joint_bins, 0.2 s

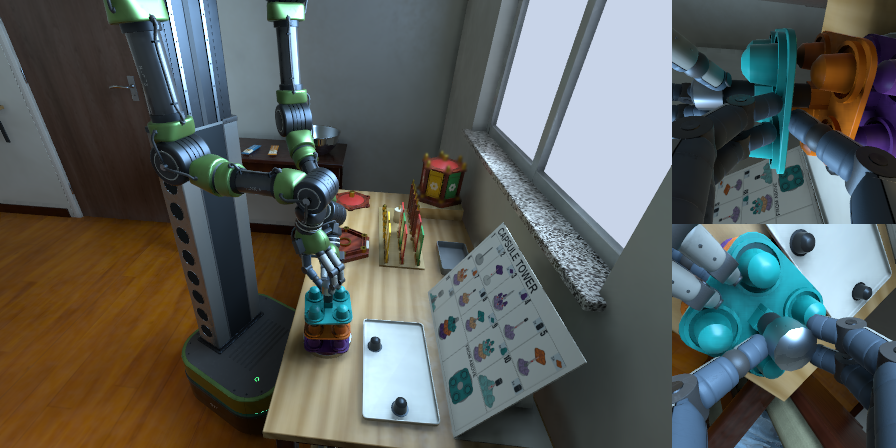R joints -10 -1 96 4 -109 18, 479 -165 178, 42 -6 -91, 90 -11 42, 25, tips 0 -18 144, 12 24 146, -12 24 146. L joints -31 -2 62 41 -28 -58, 455 -118 117, 52 -84 -14, -7 12 -99, 3, tips 0 10 145, 12 -10 146, -12 -12 145. Torso joints 792. Base. Camera 809 -675 722, -44 73 -53, 85 53 3

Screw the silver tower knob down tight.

123 133 123 145 144 216 20 128 128 128 128 128 128 128 128 128 128 128 128 128 128 128 0 128 128 128 128 128 128 128 128 128 128 128 128 128
